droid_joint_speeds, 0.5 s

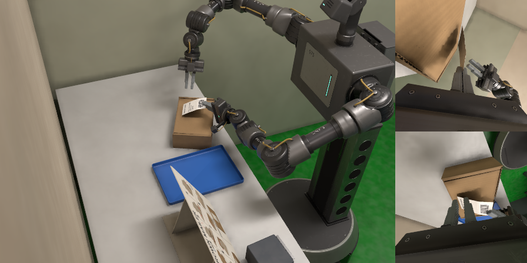R joints 106 62 -110 107 -61 9 70, 521 -369 164, 20 30 -93, -91 41 -6, 14. L joints 64 2 -105 91 14 -24 -13, 486 -250 138, 36 -91 -19, 23 -11 97, 0. Torso joints 712. Base. Camera 1056 1160 1370, -26 -69 -68, -94 34 1

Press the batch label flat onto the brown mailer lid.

[-0.16, -0.42, 0.04, -0.21, 0.03, -0.05, 0.22, 0.87, -0.11, -0.01, -0.06, -0.08, 0.10, 0.06, -0.10, 1.00, 0.001, 0.000, 0.000, 0.000]
